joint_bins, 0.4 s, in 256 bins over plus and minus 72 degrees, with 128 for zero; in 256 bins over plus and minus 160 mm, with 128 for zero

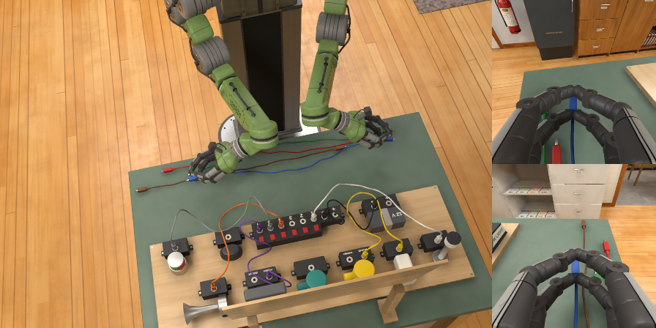R joints -19 -40 82 47 75 131 -38, 406 -302 72, 4 -86 -52, -100 -5 1, 0, tips 18 -2 146, 18 6 148, -18 9 147, -18 -6 147. L joints -24 -43 72 63 76 127 -41, 406 281 70, 19 84 -52, 98 -22 0, 0, tips 18 5 145, 18 -5 145, -18 -9 146, -18 7 146. Torso joints 687. Base. Camera 1218 -197 1496, -49 3 -87, 19 98 -8

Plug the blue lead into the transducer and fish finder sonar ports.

128 113 133 149 138 120 119 0 128 128 128 128 128 128 128 128 128 128 128 128 129 119 135 139 135 126 118 1 128 126 127 128 131 125 128 132 125 128 125 125 127 128 128 128
